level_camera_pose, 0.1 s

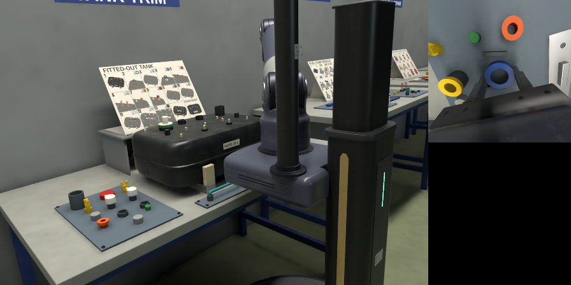R 239 429 1497, 0 100 0, 84 0 -54, 57. Base. Camera 447, -2 26 96, 100 7 0
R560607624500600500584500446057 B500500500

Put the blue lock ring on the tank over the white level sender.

R560601624500600500586500449048
